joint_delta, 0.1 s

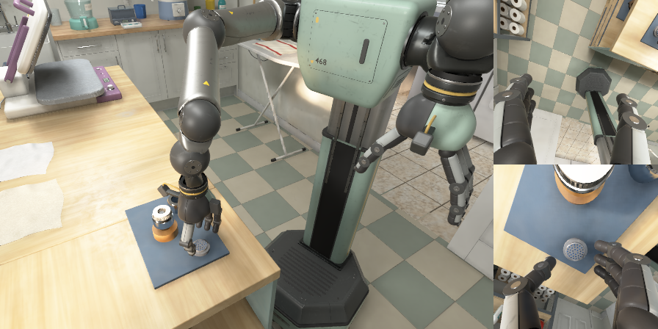R joints 95 1 -119 59 -68 19 -52, 627 -37 57, -1 -1 -100, -93 -37 1, 60, tips 0 -41 145, 23 37 146, 0 37 147, -23 37 147. L joints -27 137 38 113 -72 37 -124, 471 309 323, 0 0 -100, 0 -100 0, 126, tips 0 76 145, 23 -74 147, 0 -74 147, -23 -74 147. Torso joints 827. Base. Camera 911 363 619, -60 -54 -59, -67 74 1

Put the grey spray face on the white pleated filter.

R483494492484512495495495t500502500i500499500m500498500r500499500 B500500500
